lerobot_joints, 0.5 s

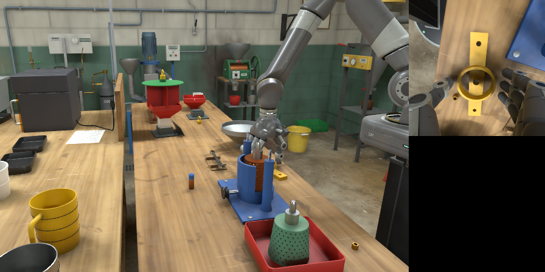R joints 67 33 25 125 -39 32 -32, 365 -299 31, 0 0 -100, 99 11 0, 103, tips 0 -64 176, 30 62 178, 0 62 178, -30 62 178. Torso joints 813. Camera 982 648 486, -35 -89 -30, -93 37 0
{"j1.pos": 67.2, "j2.pos": 33.4, "j3.pos": 25.4, "j4.pos": 125.3, "j5.pos": -38.5, "j6.pos": 31.5, "j7.pos": -32.4, "grip.pos": 68, "thumb_x.pos": 0.0, "thumb_y.pos": -64.4, "thumb_z.pos": 176.3, "index_x.pos": 30.3, "index_y.pos": 62.2, "index_z.pos": 178.1, "middle_x.pos": 0.0, "middle_y.pos": 62.3, "middle_z.pos": 177.9, "ring_x.pos": -30.3, "ring_y.pos": 62.2, "ring_z.pos": 177.9, "t1.pos": 812.6}

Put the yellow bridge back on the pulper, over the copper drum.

{"j1.pos": 67.2, "j2.pos": 33.4, "j3.pos": 25.4, "j4.pos": 125.3, "j5.pos": -38.6, "j6.pos": 31.4, "j7.pos": -32.3, "grip.pos": 61, "thumb_x.pos": 0.0, "thumb_y.pos": -59.4, "thumb_z.pos": 176.3, "index_x.pos": 30.3, "index_y.pos": 55.6, "index_z.pos": 178.0, "middle_x.pos": 0.0, "middle_y.pos": 55.3, "middle_z.pos": 177.9, "ring_x.pos": -30.3, "ring_y.pos": 54.7, "ring_z.pos": 177.8, "t1.pos": 812.6}
